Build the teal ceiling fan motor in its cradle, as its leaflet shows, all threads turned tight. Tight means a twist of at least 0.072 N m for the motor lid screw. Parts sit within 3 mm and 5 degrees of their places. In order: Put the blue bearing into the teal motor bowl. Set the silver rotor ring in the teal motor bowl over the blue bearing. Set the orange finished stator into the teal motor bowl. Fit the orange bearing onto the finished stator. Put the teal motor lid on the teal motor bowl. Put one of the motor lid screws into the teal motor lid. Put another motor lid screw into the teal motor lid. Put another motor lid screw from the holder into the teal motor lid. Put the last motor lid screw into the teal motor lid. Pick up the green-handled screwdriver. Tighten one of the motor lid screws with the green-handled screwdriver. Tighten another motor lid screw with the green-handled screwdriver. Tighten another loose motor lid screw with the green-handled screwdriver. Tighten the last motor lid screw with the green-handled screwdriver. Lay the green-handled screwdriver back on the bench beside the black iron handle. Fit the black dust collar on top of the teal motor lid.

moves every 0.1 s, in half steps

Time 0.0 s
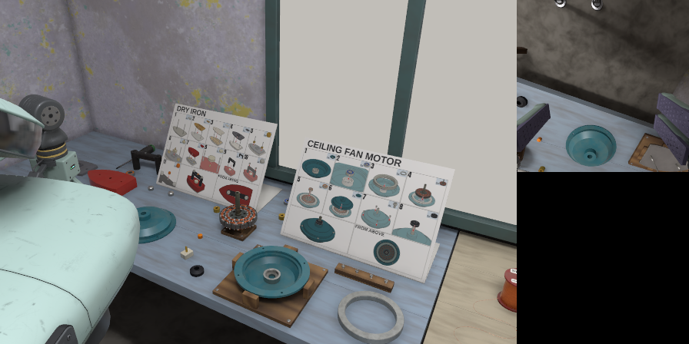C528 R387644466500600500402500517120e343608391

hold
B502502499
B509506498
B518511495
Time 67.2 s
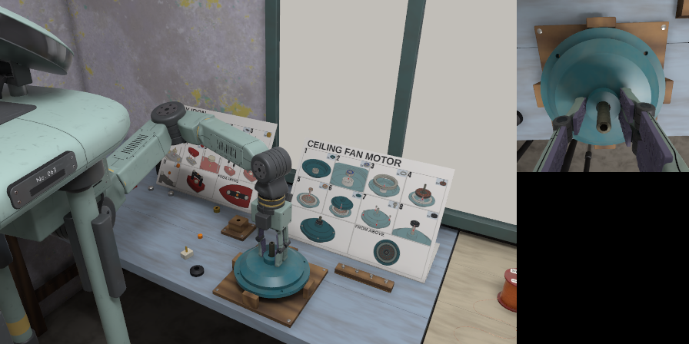C528 R507677466500600500584500446044e441614528

hold
hold
hold
hold
hold
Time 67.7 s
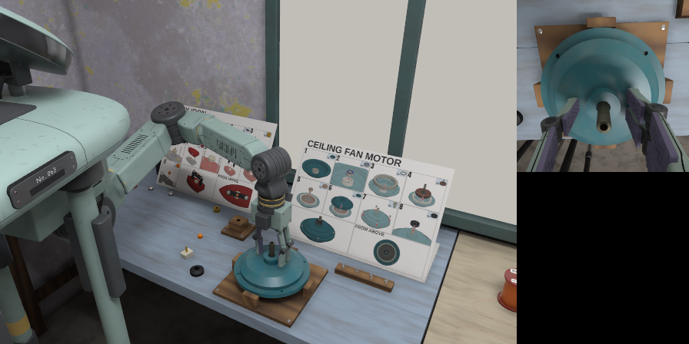C528 R507677466500600500584500446059e441614528

R500482500
R500462500
R500440500
R504430501500500500460
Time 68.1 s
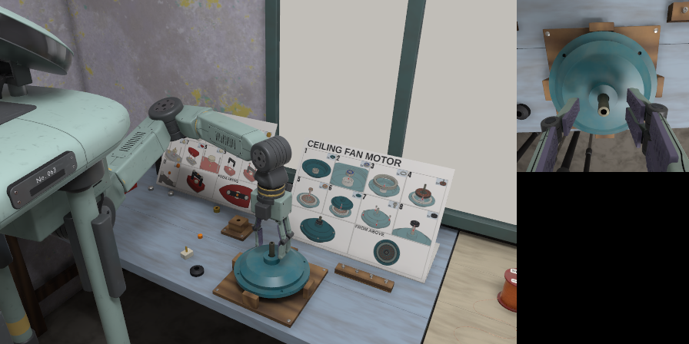C528 R507668466500600500584499446059e440611527

R520430503502500499460
R542446507505500497460
R572480510510498494500
R592514513514498493460
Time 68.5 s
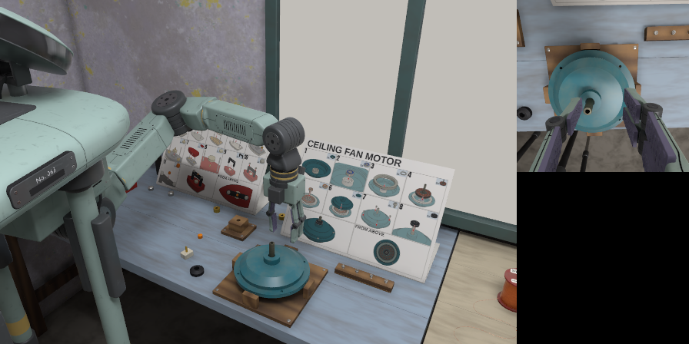C528 R518660467503600504585500447048e444605523

R601532516515498491462
R603536516515498489500
R605536517515498489500
R601538516515498489500e563522456
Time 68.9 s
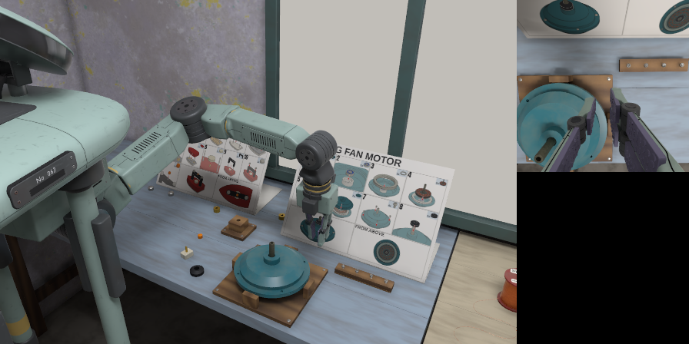C528 R539667471508599514585501448014e458607514

R593546516515498491500e556530461
R575556513513500491500
R552564507508500492500
R532568504
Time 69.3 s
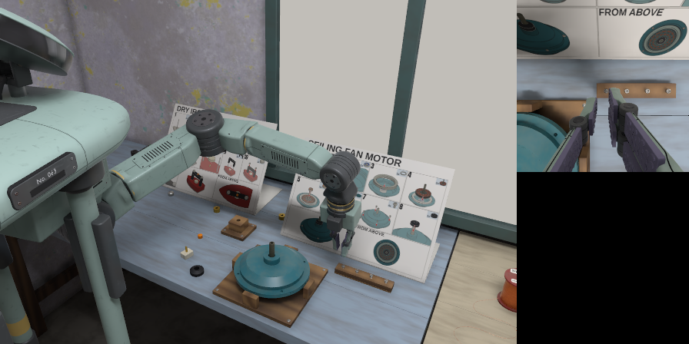C528 R552678473512597521586501449014e468613507

R514556503503500497500
R506542501
R500522498
R500508500
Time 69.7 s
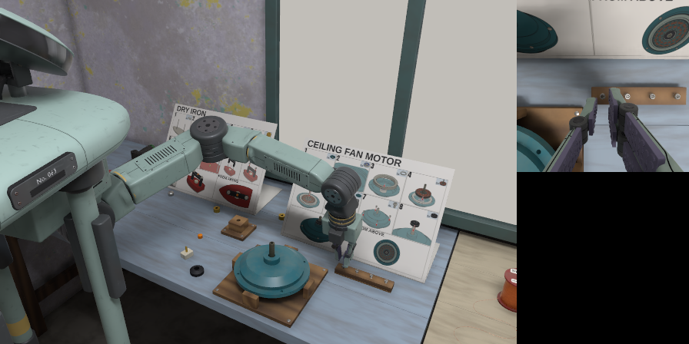C528 R554685473513597522586500449014e469617507

hold
hold
R500512500
R500526500
R500532500
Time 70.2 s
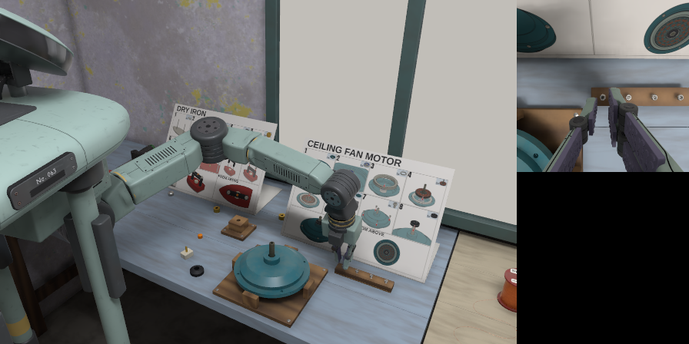C528 R554688473513597522586500449014e469619507

R500530500
R500522500
R500516502
hold
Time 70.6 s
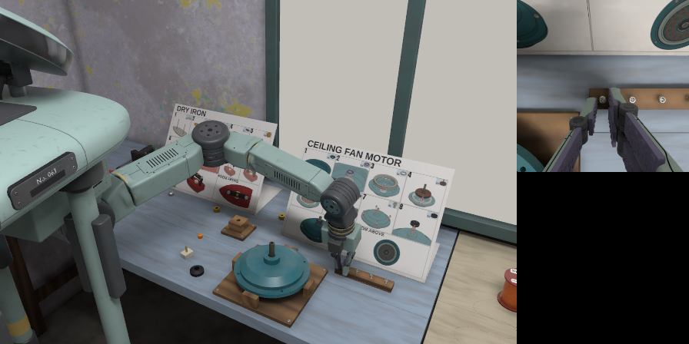C528 R554693473513597522586500449014e470621507

hold
R500502500500500500493
R500502500500500500493
R500502500500500500493
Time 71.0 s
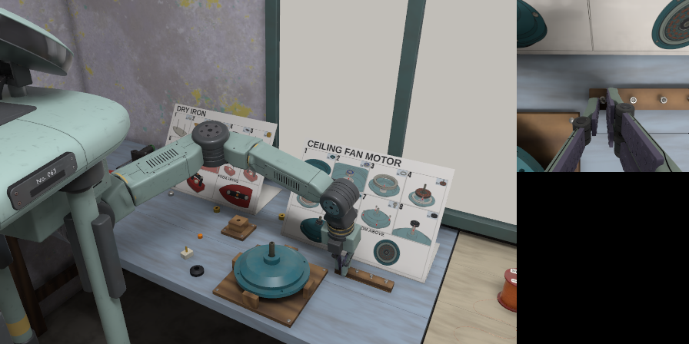C528 R554693473513597522586500449008e470621507

R500500500500500500491
hold
hold
hold
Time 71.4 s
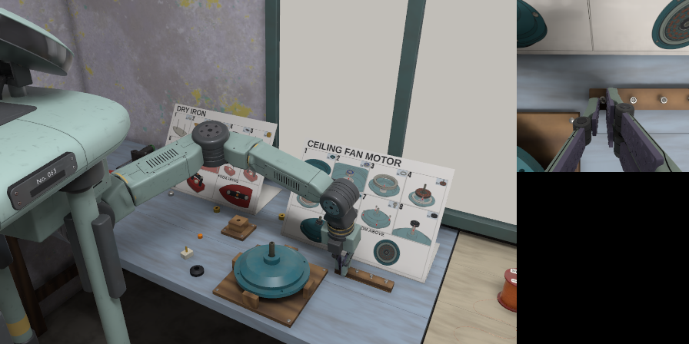C528 R554693473513597522586500449008e470621507

hold
R500484500
R500466500
R495444503500508502500
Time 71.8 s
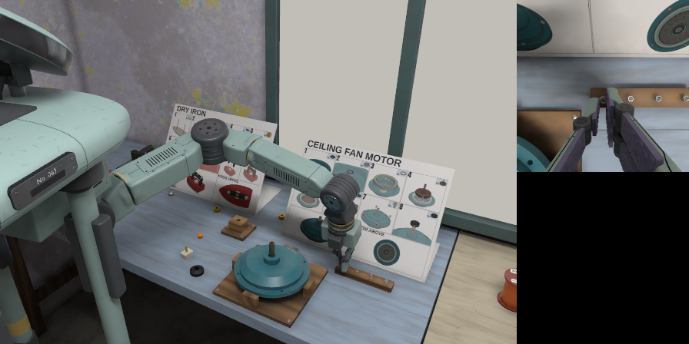C528 R553688473513597522586500448008e469619507

R489440510499518506500
R476452523495544511500
R460476533492568516500
R452490541492580516500
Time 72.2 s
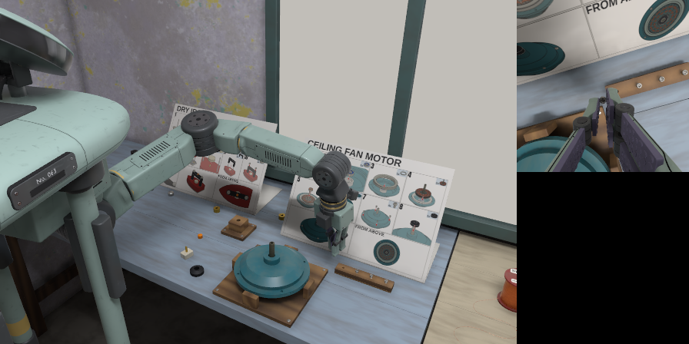C528 R547680478512598514562504422008e463616513

R452494541490584514500
R450494541491586512500
R451492539491586510500
R448490534490584508500
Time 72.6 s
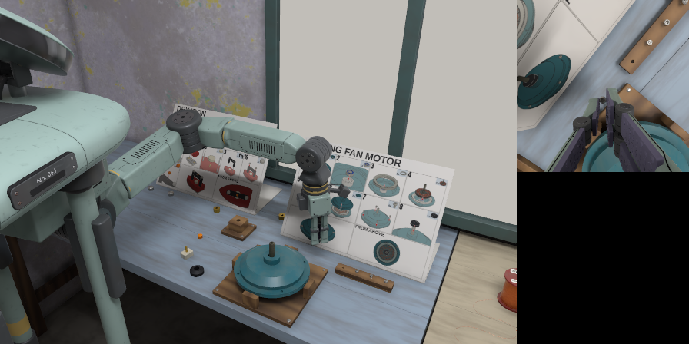C528 R537678486509600502507501400008e451618523

R446492532488586505500
R446492525487586501500
R443492521488586499500
R442490516487584495500
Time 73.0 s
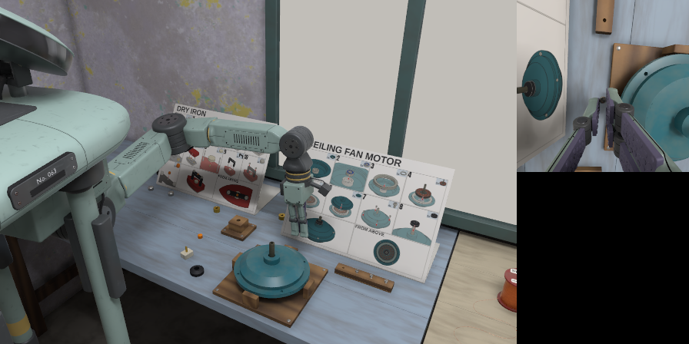C528 R526677491506599488449493414008e440623530

R439492511487586493500e445538527
R438492507486584490500e448546524
R437492504485584488500
R435490502485584486500
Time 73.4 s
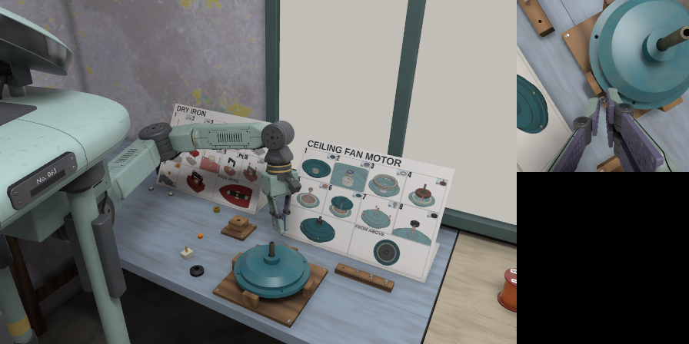C528 R513675493504597475409493459008e428632535

R438492501486582484500
R444500500486572484500
R452508502486562484500
R469518500490538489500
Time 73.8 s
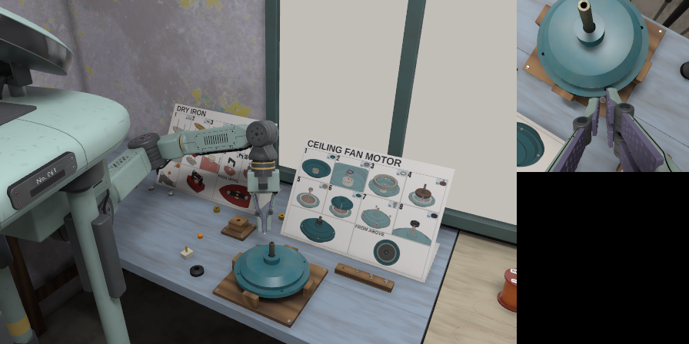C528 R502675493501594465400503505008e419641538

R487524501497518495500
R498518500
R500508500
hold
hold
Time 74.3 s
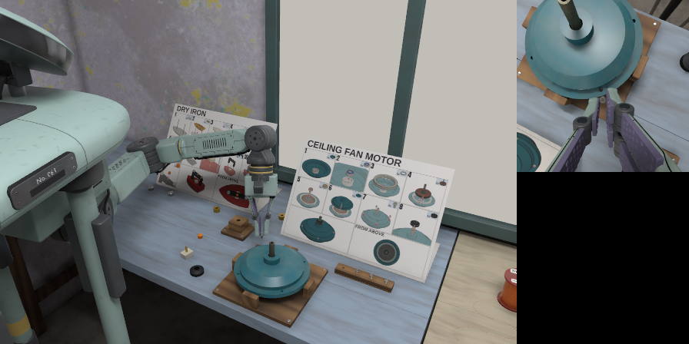C528 R501678493500594465401504510008e417644538

R502508492
R503516486
R504522485
R503520488
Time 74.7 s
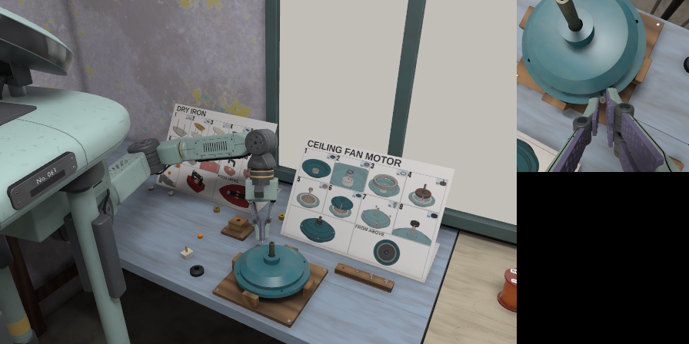C528 R502681491500594465401504510008e418645538

R502516492
R501512496
R500508500
hold
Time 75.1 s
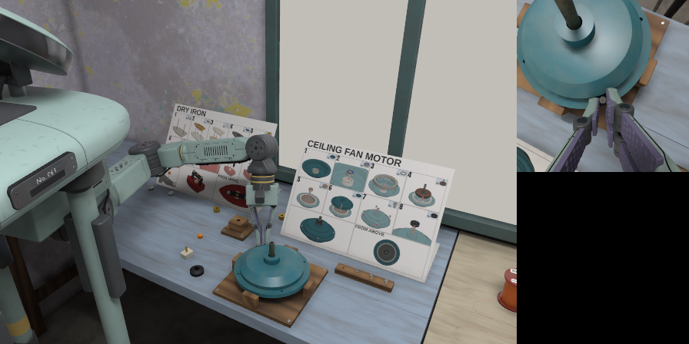C528 R502683490500594465401504509008e418647538

R500500500
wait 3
R500500500500500500510
R500500500500500500506
hold
hold
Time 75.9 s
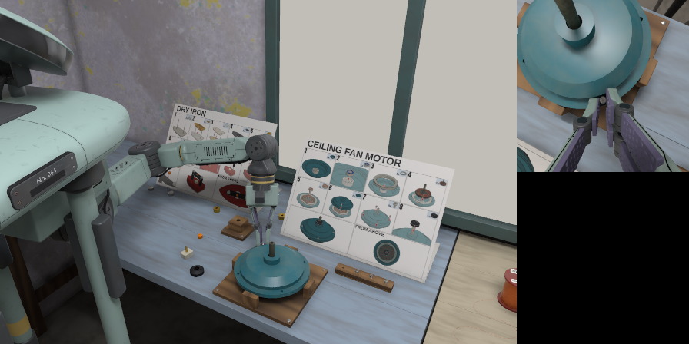C528 R502683490500594465401504509009e418647538

hold
hold
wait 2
R501484504
R502466509
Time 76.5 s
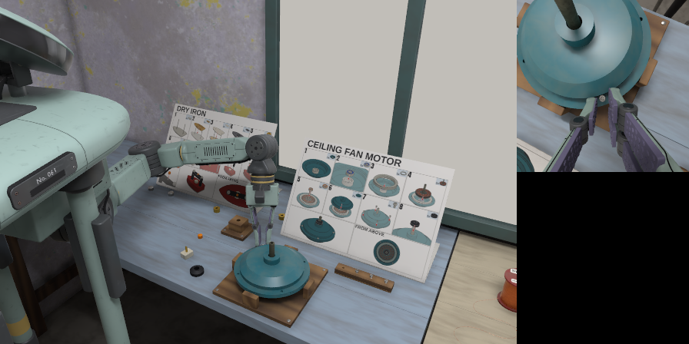C528 R502683490500594465401504509014e418646538

R514450503500502500500
R531448493502506500500
R560468482504512501500
R587492475506518500500
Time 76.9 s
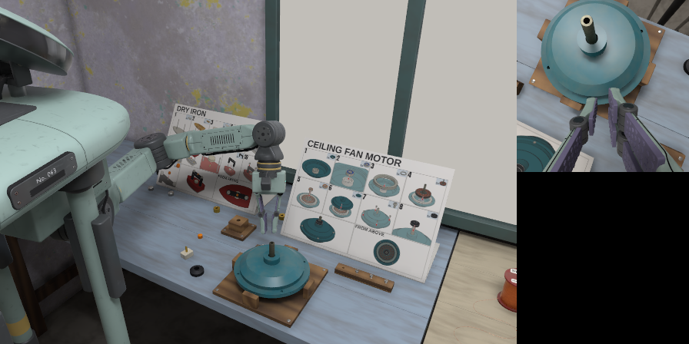C528 R508673489499594466401503513014e426640536

R605508469506522500500
R607510470506522500500
R604510471504520499500
R603510471505520497500
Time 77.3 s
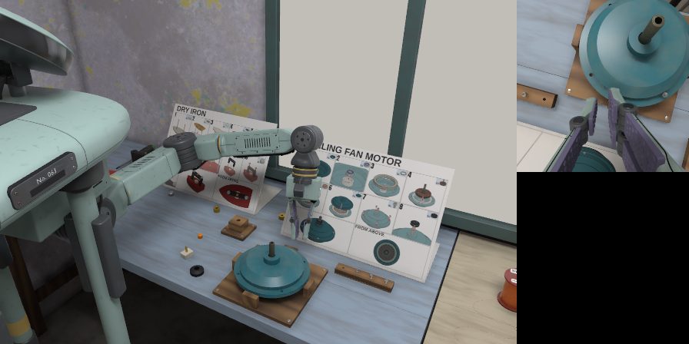C528 R529675483493595470404502528014e449636527

R605510469505520497500
R605510469506520500500
R607510470506522500500
R603514471506520500500
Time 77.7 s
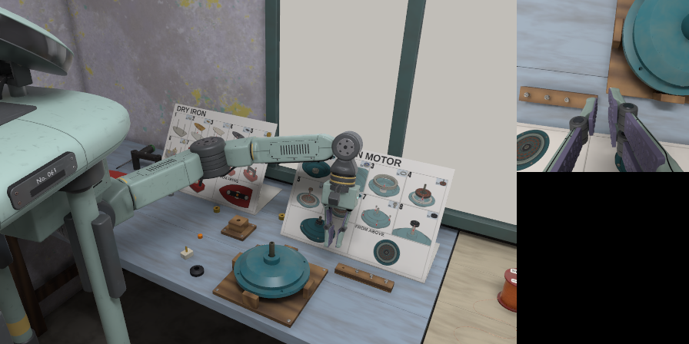C528 R551676477488596474409501542014e470633509

R585526476505516497500
R565538481504514499500
R537542493
R516536496
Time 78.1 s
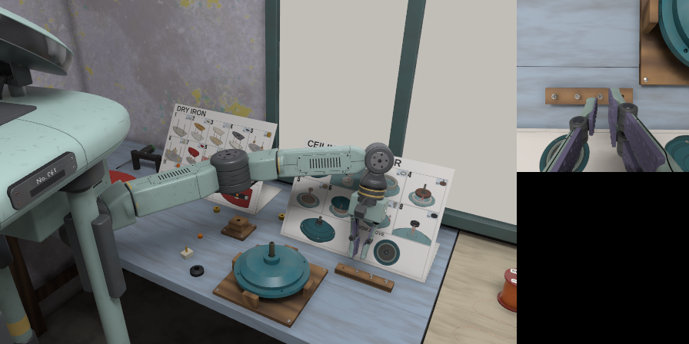C528 R564683473485596477414499551014e483633490

R503522503
R501508502500500498500
hold
R500500500
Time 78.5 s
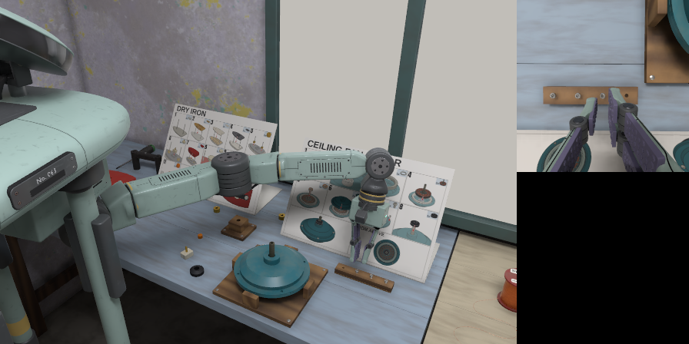C528 R565685473486596478414500551014e483634490

hold
hold
R500514498
R500528498
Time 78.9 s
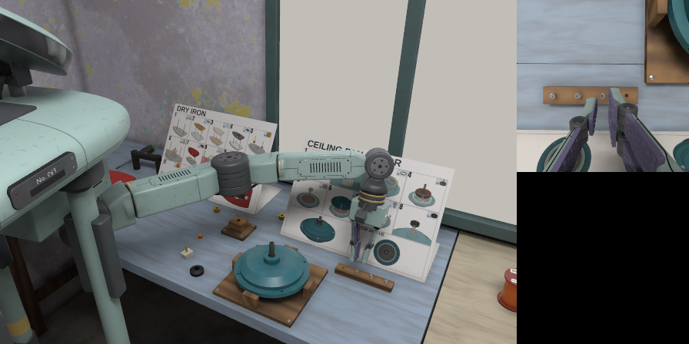C528 R565686473487597478414500551014e483634491

R498534500
R498530500
R500522500
R500514500
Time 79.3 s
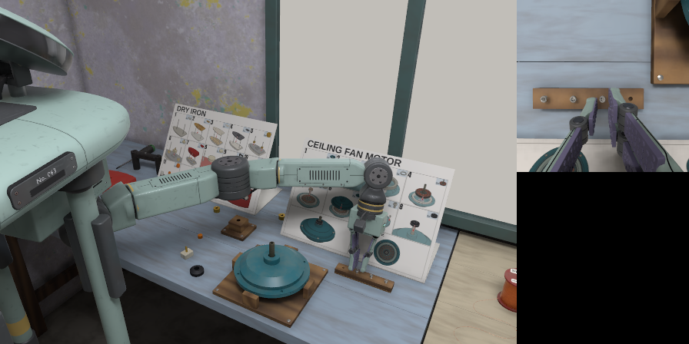C528 R564692473486596478414500551014e483638491

R500506500
R500502500
hold
R500502500500500500493
R500502500500500500493
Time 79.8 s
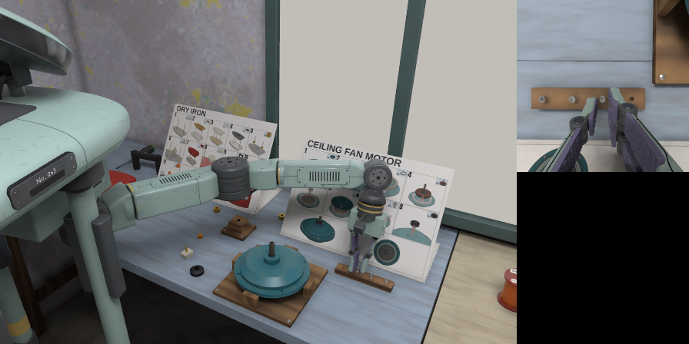C528 R564693473487597478414500551014e482638491

R500502500500500500493
R500502500500500500490
hold
hold
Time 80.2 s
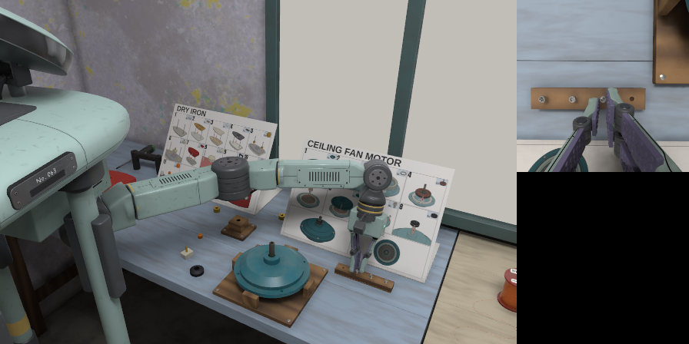C528 R564693473487597478414500551008e482638492

hold
hold
hold
hold
R500486500
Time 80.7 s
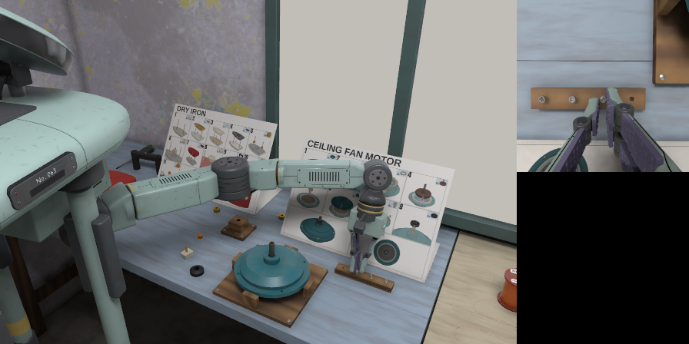C528 R564693473487597478414500551008e482638491

R500468500
R496444499500506500500
R486436498500516500500
R463448499502540500500
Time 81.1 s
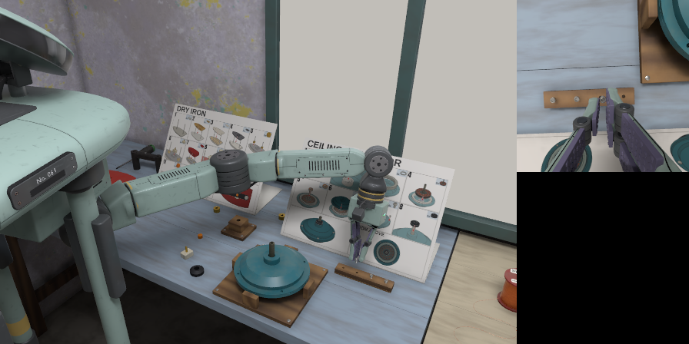C528 R563682472485597479418500557008e482633492

R440466499502564500500
R428476498499580504500e472470538
R426478498496582507500e474454530
R424478497496582509500e473444526
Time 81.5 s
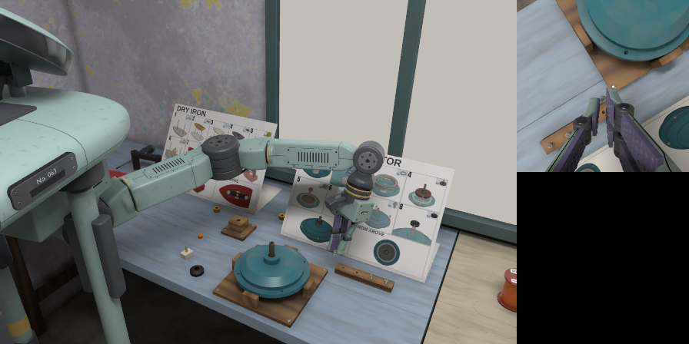C528 R548677472475596490460499592008e477627499

R426480498493578511500e474448522
R435490498491570512500e480460515
R445500498491560512500e486482513
R465514499494538507500e493500511
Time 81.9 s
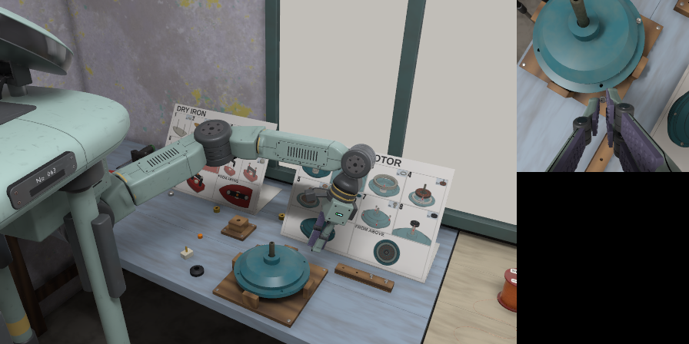C528 R536675472465594499506503600008e472619504

R486522498497516503500
R498518500500504502500
hold
hold
hold
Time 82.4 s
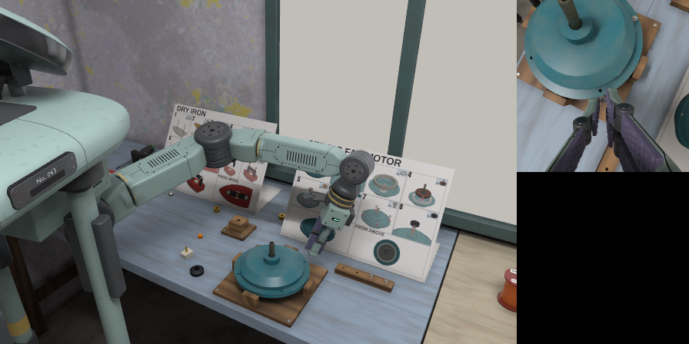C528 R535678472464593500509504600008e472620504

R492508498
R486516497
R485520496
R486518497
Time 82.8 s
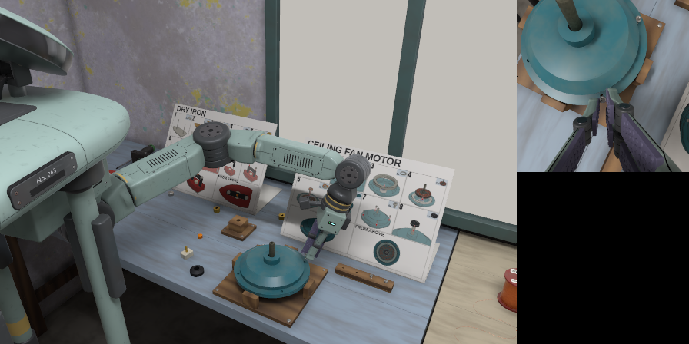C528 R532681471465594500509504600008e471621506

R492516498
R498514500
R500508500
hold
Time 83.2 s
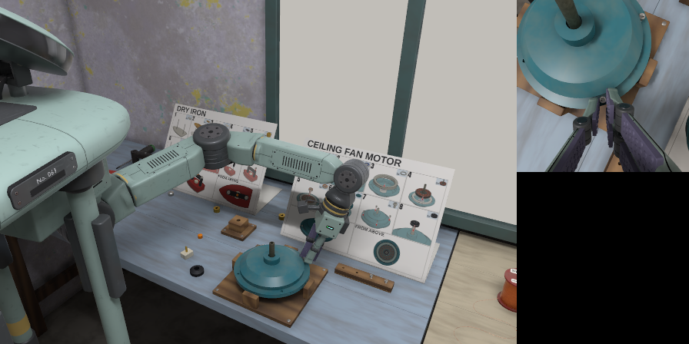C528 R532683471464593500509504600008e471622507

hold
hold
R500500500500500500510
R500500500500500500506
hold
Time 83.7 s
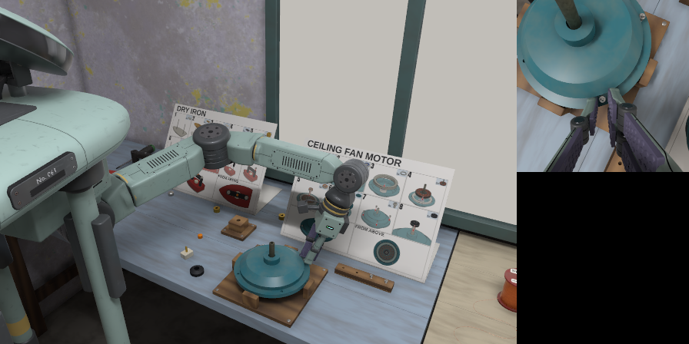C528 R532683471465594500509504600014e470622507

hold
hold
hold
R504482499
R510464501500498500500
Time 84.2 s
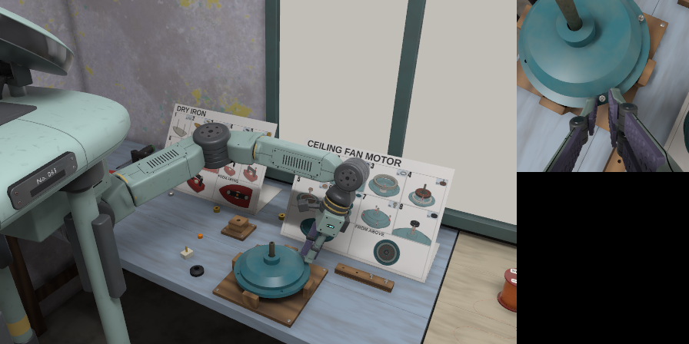C528 R532681471465594500509504600014e471622507

R513450499507486498500
R513448497514468495500
R518466494522444493500
R524488496529424491500
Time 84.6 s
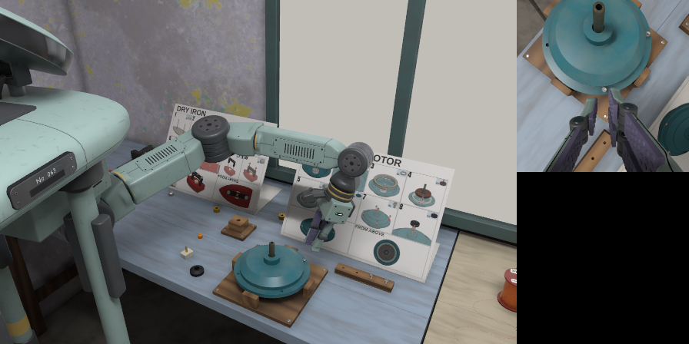C528 R536673470468595501480493598014e471616504

R526504494532416490500
R526504494532414488500
R528504495531412485500e504474483
R528504495529412485500e504476483
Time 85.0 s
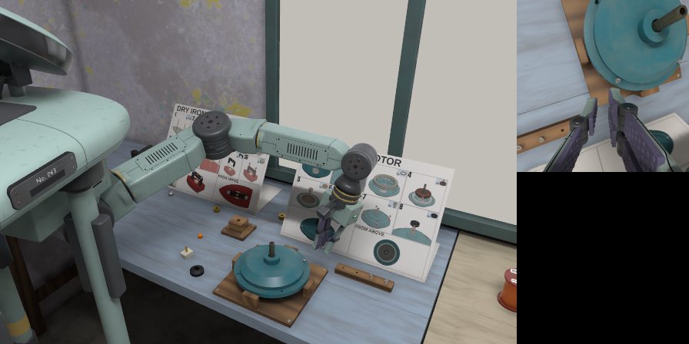C528 R541674469475597505427478565014e472612500

R528504495527412484500e504478483
R527504492525412484500e504482483
R528504495523410483500e505480481
R526504494521410483500e504484483
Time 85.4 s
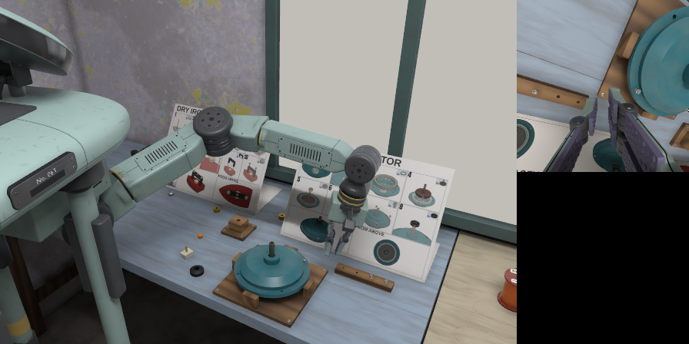C528 R547675468482598508402482506014e474608496

R526504494520412480500
R526504494518410480500
R526504494516412479500e506500491
R528502495516410479500e509504490
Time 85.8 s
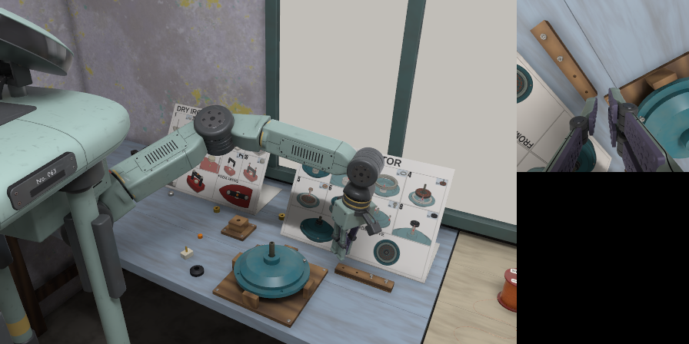C528 R552675467490599511416498446014e475606494

R528504495514410479500
R528504495512408476500e506502491
R526504494510408476500e505508495
R526504494506412475500e508506494
